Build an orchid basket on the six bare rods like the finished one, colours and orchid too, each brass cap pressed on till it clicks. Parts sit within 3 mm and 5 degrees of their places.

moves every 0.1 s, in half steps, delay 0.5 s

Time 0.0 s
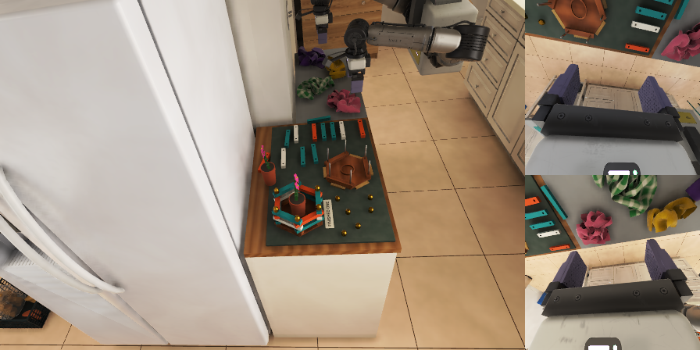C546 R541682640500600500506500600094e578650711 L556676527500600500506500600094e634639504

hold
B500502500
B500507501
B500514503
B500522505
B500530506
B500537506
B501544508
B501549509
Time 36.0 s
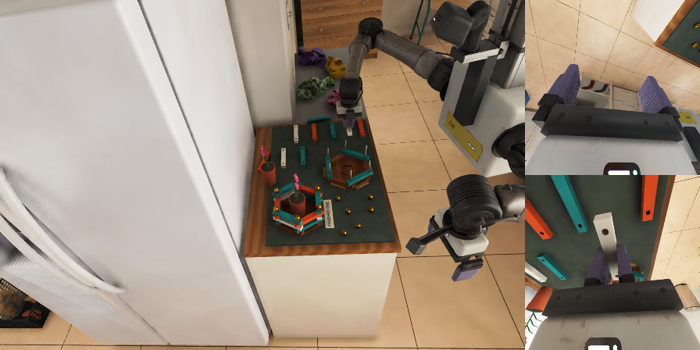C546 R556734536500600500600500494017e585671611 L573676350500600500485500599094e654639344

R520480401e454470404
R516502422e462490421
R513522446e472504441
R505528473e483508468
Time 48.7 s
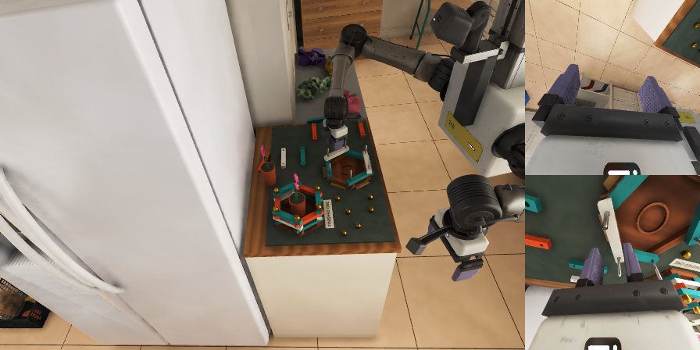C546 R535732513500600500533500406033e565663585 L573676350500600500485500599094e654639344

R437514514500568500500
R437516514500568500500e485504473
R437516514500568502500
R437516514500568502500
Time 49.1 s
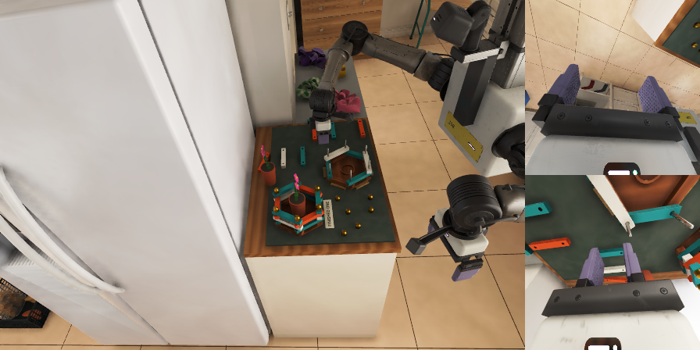C546 R522727515500600500486500401033e564661583 L573676350500600500485500599094e654639344

R439518514500568500500
R437520512500568500500
R437522512500568500500
R437524514500568502500
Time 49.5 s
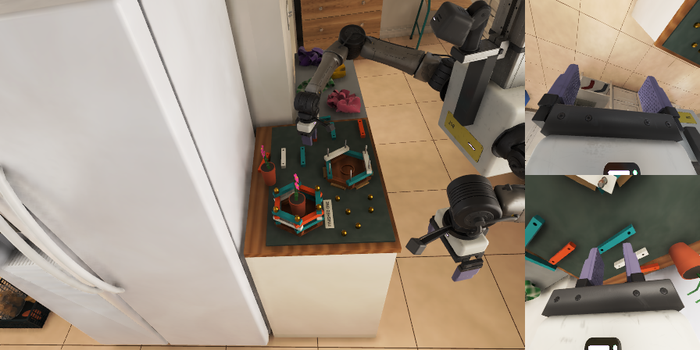C546 R511730518501600500446500416033e562662579 L573676350500600500485500599094e654639344

R441530514500564502500
R445534512502560500500
R457542508500548500500
R470544505500532500500
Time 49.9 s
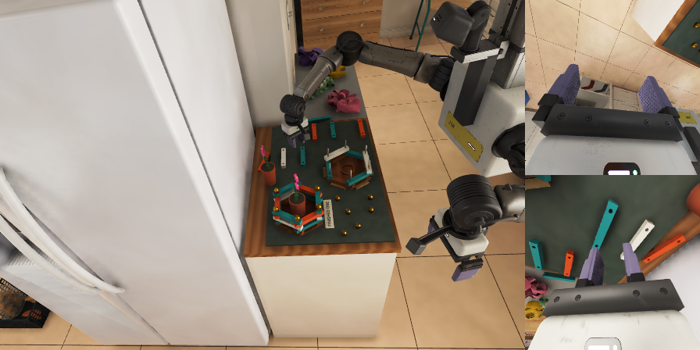C546 R496734521500600500410500457033e557667571 L573676350500600500485500599094e654639344

R486538505500516502500
R494526501
R498514500
R500506500
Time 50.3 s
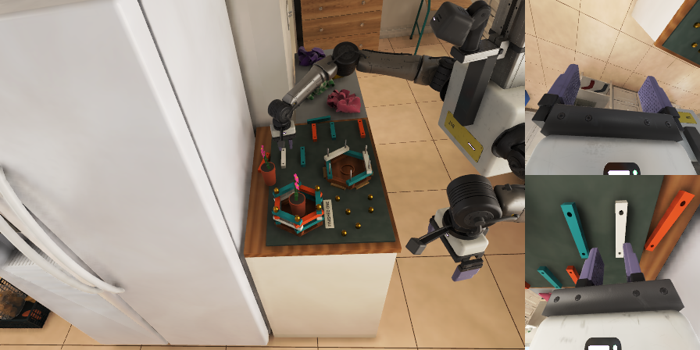C546 R485741524500600500400500498033e553674563 L573676350500600500485500599094e654639344

R500500500500500500500
hold
hold
R502508500
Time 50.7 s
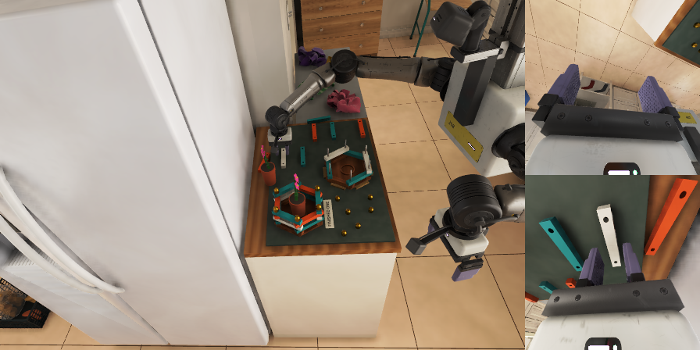C546 R483747524500600500400500506033e552678561 L573676350500600500485500599094e654639344

R502518502
R502530502
R500534500
R500530500
R500520500
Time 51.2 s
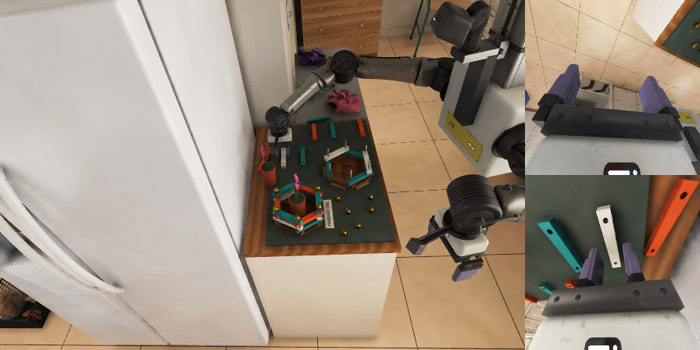C546 R483747524500600500400500506033e552678561 L573676350500600500485500599094e654639344

R500510500
hold
hold
R500500500500500500478
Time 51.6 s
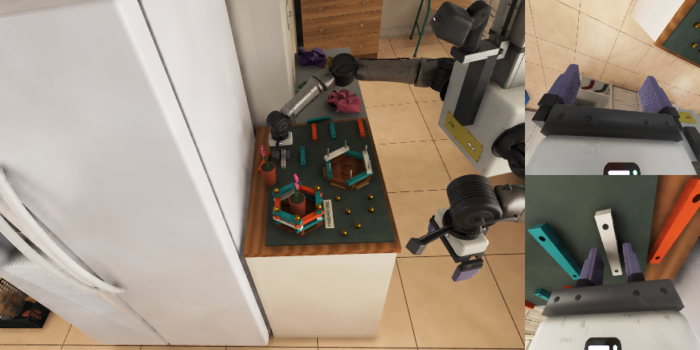C546 R483754524500600500400500506033e552681561 L573676350500600500485500599094e654639344

hold
hold
hold
hold
hold
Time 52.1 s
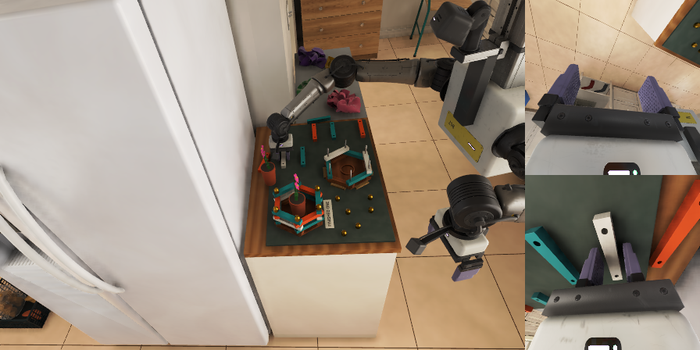C546 R483755524500600500400500506033e551682560 L573676350500600500485500599094e654639344

R500498500
R500488500500500500493
R502472498500498500504
R511448491500494500500
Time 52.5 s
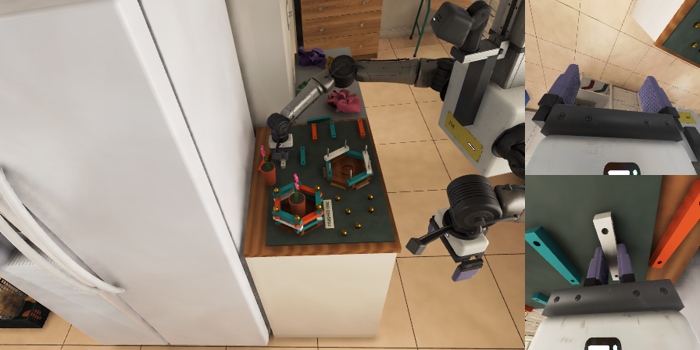C546 R483755524500600500400500506017e551682560 L573676350500600500485500599094e654639344

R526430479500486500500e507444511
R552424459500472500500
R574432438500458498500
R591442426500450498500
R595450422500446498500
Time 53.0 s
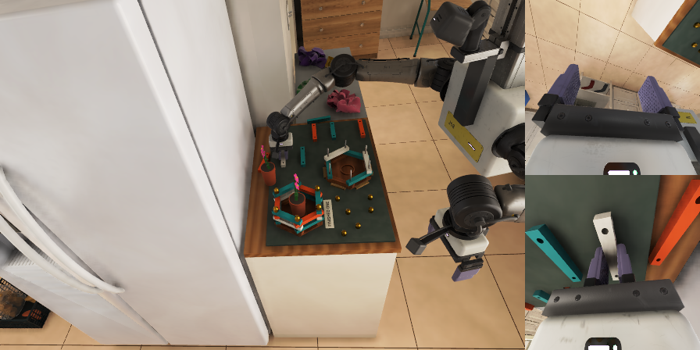C546 R483752524500600500400500505017e552679562 L573676350500600500485500599094e654639344

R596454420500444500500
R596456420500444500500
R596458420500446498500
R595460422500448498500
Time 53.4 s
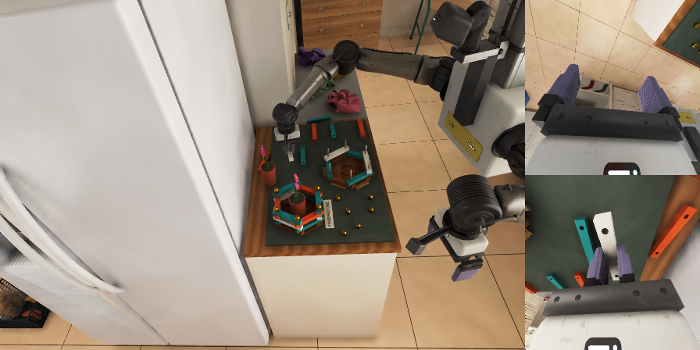C546 R495737514500600500402500482018e555665565 L573676350500600500485500599094e654639344

R589470427500450498500
R580482434500456500500
R561502448500466500500
R543520464500474500500
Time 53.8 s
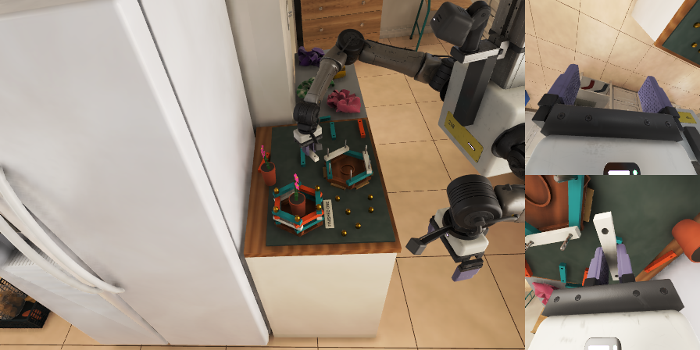C546 R512728500499600500413499450017e557659565 L573676350500600500485500599094e654639344

R522528482500486498500
R509526493e495506490
R500518500
R500510500
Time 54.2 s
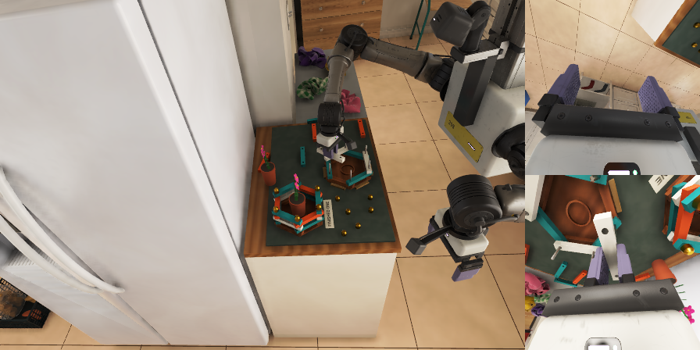C546 R533722484499600500438500421017e558653558 L573676350500600500485500599094e654639344

hold
hold
hold
R498508500
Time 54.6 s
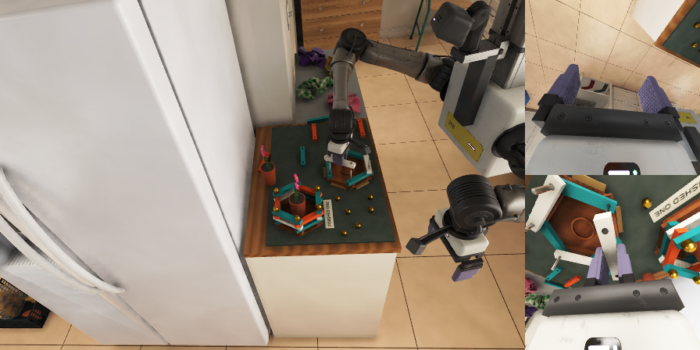C546 R537727480500600500445500416017e556655555 L573676350500600500485500599094e654639344

R500516500
R500522500
R500526500
R500538500
R500550500
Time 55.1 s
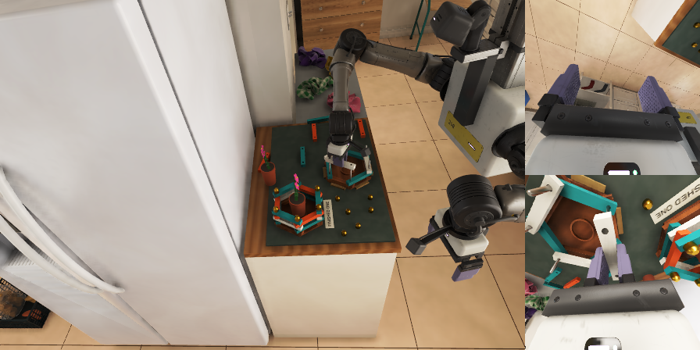C546 R537728480500600500445500416017e556655555 L573676350500600500485500599094e654639344

R500554500
R500550500
R500538500
R500524500
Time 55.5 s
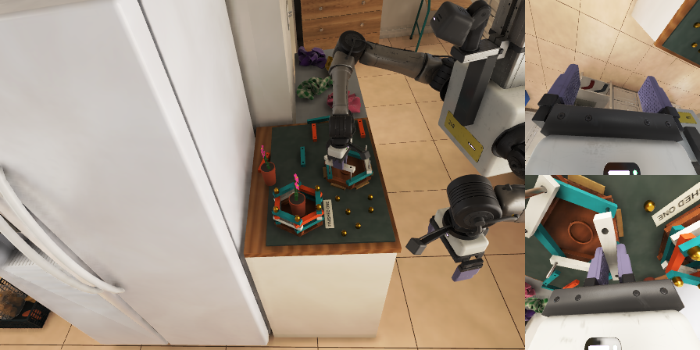C546 R537733480500600500445500416017e555658554 L573676350500600500485500599094e654639344

R500512500
hold
hold
R500502500500500500510
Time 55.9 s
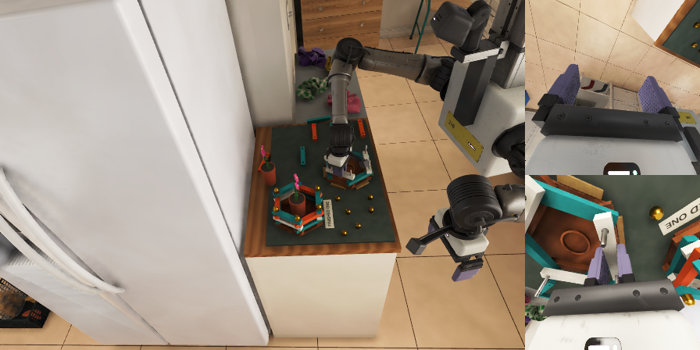C546 R537743480500600500445500416017e553664553 L573676350500600500485500599094e654639344

hold
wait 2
R500502500
hold
R500492500
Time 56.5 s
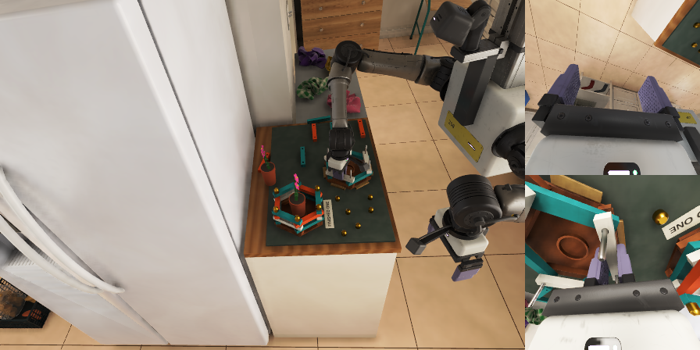C546 R537745480500600500445500416017e553664552 L573676350500600500485500599094e654639344

R500480500
R490462505498504500500
R477442512498512502500
R452432527496524502500
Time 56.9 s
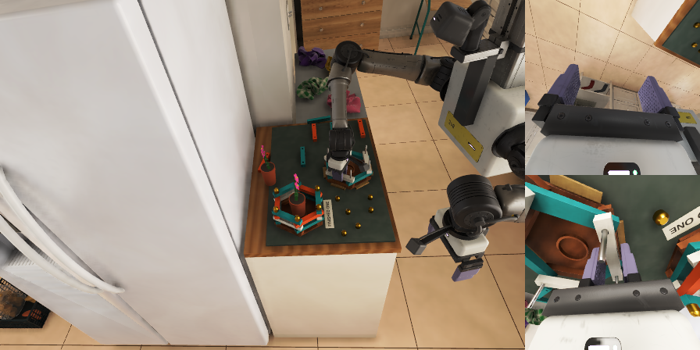C546 R537746480500600500445500416027e553665552 L573676350500600500485500599094e654639344

R426434540492538503500
R405442552490548505500e516482539
R397448557491554507500
R393454559493556507500
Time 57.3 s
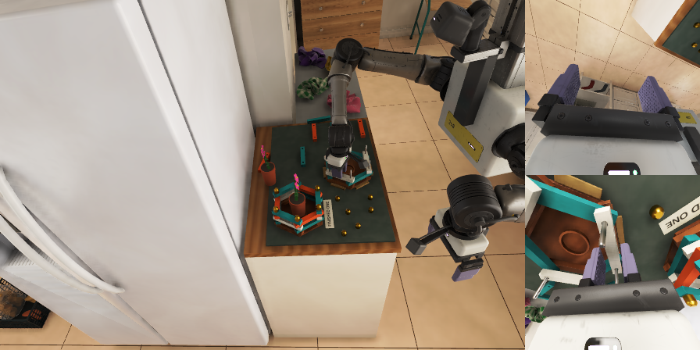C546 R536740481500600499444499417027e554663554 L573676350500600500485500599094e654639344

R390458561493558509500
R390458561493558511500
R390458561493556511500
R390458561495556511500
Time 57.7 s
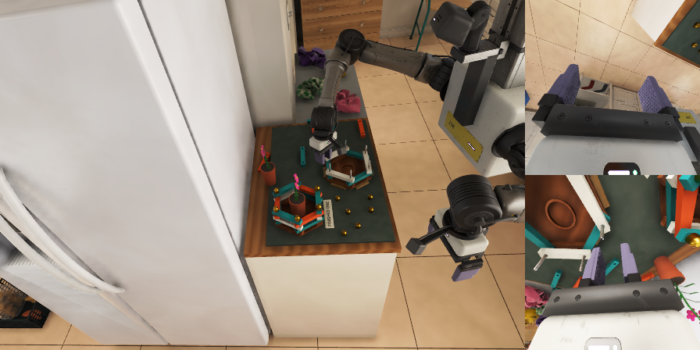C546 R517726491495600494420493441027e557657562 L573676350500600500485500599094e654640344

R390460561497556510500
R393472559499556512500
R397494557499554512500
R412526549501544510500
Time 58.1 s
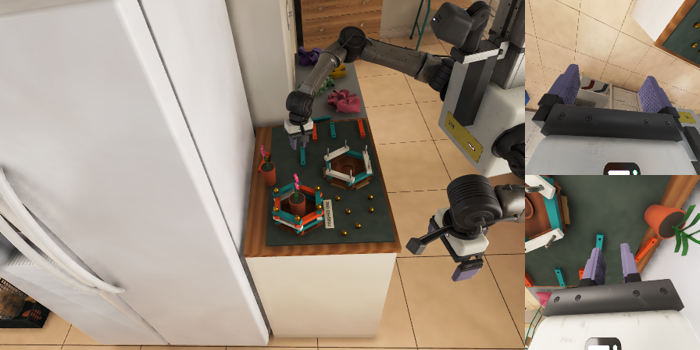C546 R497718502487599492405486473027e558657564 L573676350500600500485500599094e654639344

R437560535501532508500
R464582520501518506500
R485592508
R494594501502502502500
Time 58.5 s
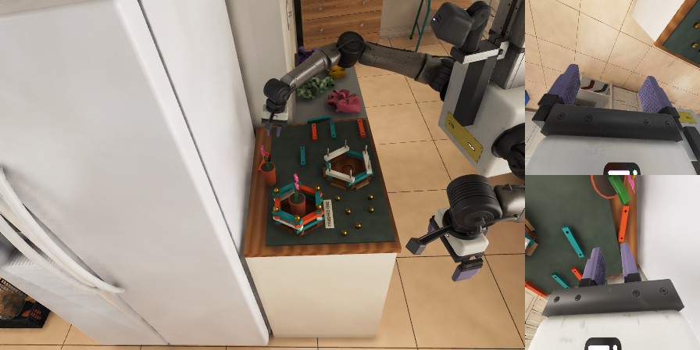C546 R472711517477597498404478518027e555661556 L573676350500600500485500599094e654639344

R500592498
R500586498
R500578500
R500562500
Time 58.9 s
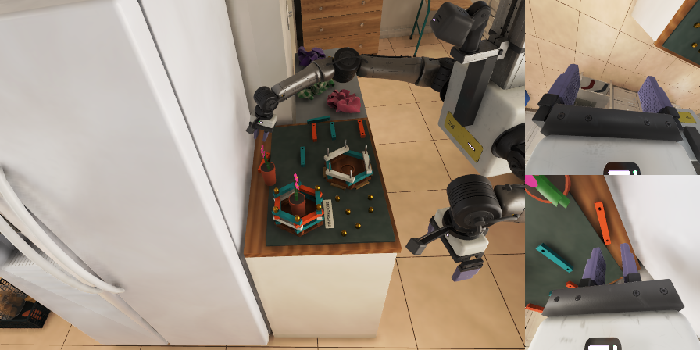C546 R463725522474596501409475532027e551672550 L573676350500600500485500599094e654639344

R502542500
R500522500
hold
hold
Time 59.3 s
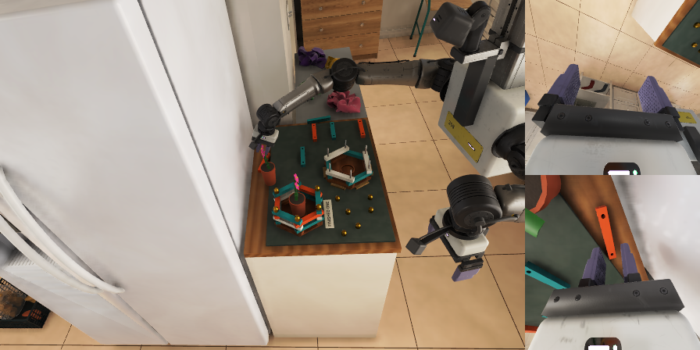C546 R463741522473596502409474533027e550679550 L573676350500600500485500599094e654639344

hold
hold
R498504498494498501500
R496510498488498499500
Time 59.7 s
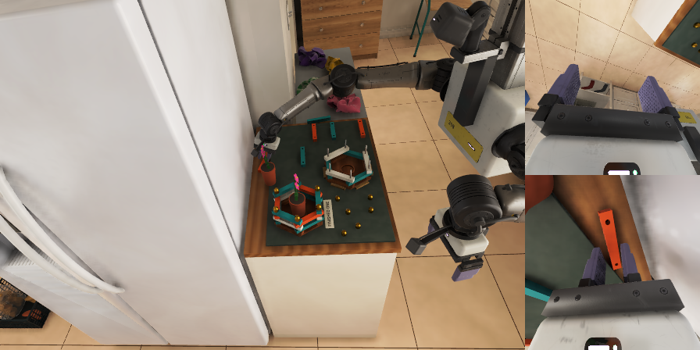C546 R463749522473596503409474532027e549685549 L573676350500600500485500599094e654639344

R494518499482498500500
R492524497480496500500
R492526497484496500500
R491524495
R493520495
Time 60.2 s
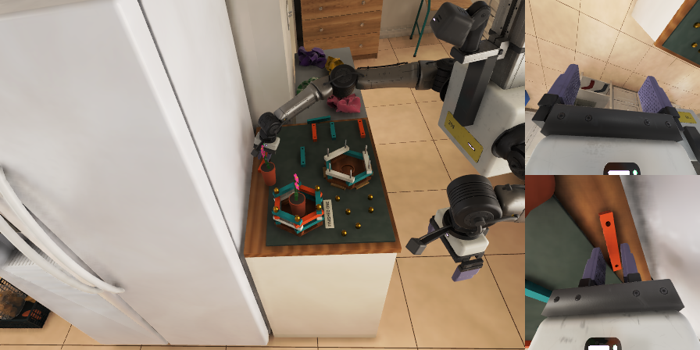C546 R462750522473596498409475533027e550686549 L573676350500600500485500599094e654639344

R496516496
R498510498
hold
R500500500
